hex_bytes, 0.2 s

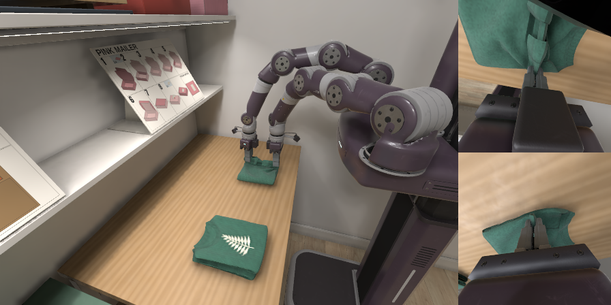R 76 603 938, 0 100 -1, 52 0 85, 8. L 206 603 887, 3 100 -9, 35 8 93, 7. Base. Camera 1410, -2 52 86, 100 4 0

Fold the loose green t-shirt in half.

7FF82981C8027FD80BEC480A8208168587B07FFECE800800800
